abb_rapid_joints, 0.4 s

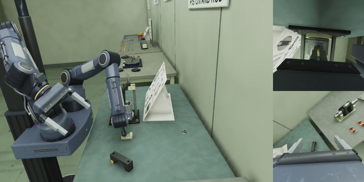R joints 57 -42 -5 136 38 42 126, 254 -398 324, 73 -18 -66, -46 -84 -29, 110. L joints -37 80 5 88 -53 101 -7, 361 82 69, 0 94 -34, -100 0 0, 7. Torso joints 493. Base. Camera 471 -968 631, -2 93 -37, 100 -1 -8
T_ROB_R: MoveAbsJ [56.9,-41.9,-5.5,135.9,38.0,42.3,125.9], vmax, fine, tool0;
T_ROB_R: g_MoveTo 110.0;
T_ROB_L: MoveAbsJ [-36.9,79.5,5.1,88.3,-53.1,101.5,-6.7], vmax, fine, tool0;
T_ROB_L: g_MoveTo 7.4;
Set_torso [492.9];
Set_base [0.0,0.0,0.0];

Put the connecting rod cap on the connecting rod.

T_ROB_L: MoveAbsJ [-37.4,79.9,5.3,87.3,-52.8,102.0,-7.0], vmax, fine, tool0;
T_ROB_L: g_MoveTo 8.7;
Set_base [0.0,-0.1,0.0];
